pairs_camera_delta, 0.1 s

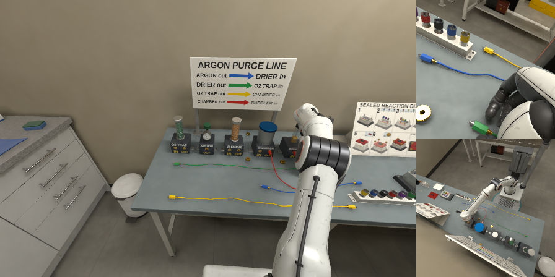R 544 151 822, 25 66 70, -2 73 -68, 16, tips 24 40 155, 24 94 156, 9 62 105, -14 57 94, -30 56 85. Base. Camera 1491, 0 -79 -62

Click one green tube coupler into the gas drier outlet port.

position x=+0 y=+10 z=+6 rotation rx=-0.2 ry=-0.2 rz=-0.5 grip=-3 thumb thumb_x=+0 thumb_y=+2 thumb_z=+0 index index_x=+0 index_y=-5 index_z=+0 middle middle_x=+0 middle_y=+0 middle_z=+0 ring ring_x=+0 ring_y=+0 ring_z=-1 little little_x=+0 little_y=+0 little_z=+0 | base forward=+0 left=+0 turn_left=+0.0
